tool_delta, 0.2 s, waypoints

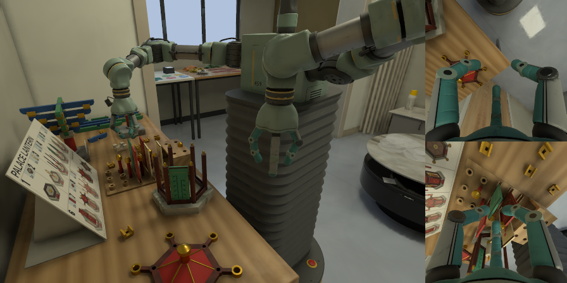R -336 362 878, 0 100 0, 88 0 47, 28, tips 0 -22 147, 19 11 146, -19 11 146. L 140 292 513, 0 100 0, 96 0 28, 62, tips 0 39 147, 33 -20 147, -34 -19 147. Base. Camera 532, -1 41 91, 100 2 0

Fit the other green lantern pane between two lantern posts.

R499500506500500500498t500502500i498499500m502498500 L500500500500500500501t500500500i500500500m500500500 B500500500
